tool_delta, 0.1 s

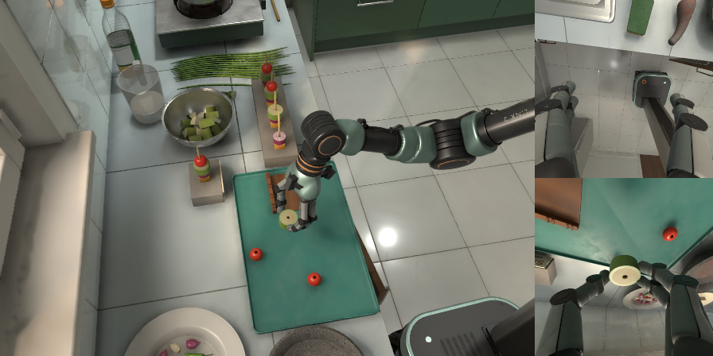R 23 871 490, -28 93 -25, 57 -5 -82, 35, tips 0 -26 145, 12 26 146, -12 25 146. L 362 736 -131, 0 100 0, -23 0 97, 126, tips 0 75 145, 12 -74 147, -12 -74 147. Base. Camera 1014, -2 82 57, 100 3 0

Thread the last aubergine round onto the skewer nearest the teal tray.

R514459467501500502485t500509497i500492498m500494498 L500500500 B500500500
